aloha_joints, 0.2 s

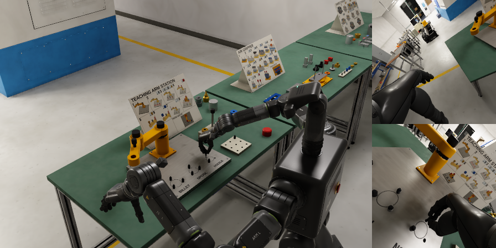R joints 81 51 -99 86 -125 46 -128, 584 -294 58, 0 0 -100, 100 0 0, 3, tips 16 36 124, 24 55 125, 6 53 125, -10 43 56, -22 42 51. L joints 4 99 25 100 96 -80 14, 402 478 382, 0 0 -100, -100 1 0, 96, tips 15 12 123, 21 -106 124, 4 -106 125, -13 -107 122, -28 -104 102. Torso joints 323. Base. Camera -247 1076 1234, 48 -70 -53, -83 -55 -3
[0.076, 1.720, 0.439, 1.751, 1.668, -1.392, 0.238, 1.00, 0.015, 0.012, 0.123, 0.021, -0.106, 0.124, 0.004, -0.106, 0.125, -0.013, -0.107, 0.122, -0.028, -0.104, 0.102, 1.421, 0.890, -1.730, 1.504, -2.187, 0.796, -2.228, 0.03, 0.016, 0.036, 0.124, 0.024, 0.055, 0.125, 0.006, 0.053, 0.125, -0.010, 0.043, 0.056, -0.022, 0.042, 0.051, 0.323, 0.000, 0.000, 0.000]

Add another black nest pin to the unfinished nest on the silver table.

[0.076, 1.720, 0.439, 1.751, 1.668, -1.392, 0.238, 1.00, 0.015, 0.012, 0.123, 0.021, -0.106, 0.124, 0.004, -0.106, 0.125, -0.013, -0.107, 0.122, -0.028, -0.104, 0.102, 1.409, 0.886, -1.732, 1.498, -2.198, 0.786, -2.221, 0.00, 0.016, 0.045, 0.121, 0.022, 0.050, 0.123, 0.006, 0.049, 0.122, -0.010, 0.044, 0.056, -0.021, 0.041, 0.052, 0.323, 0.000, 0.000, 0.000]
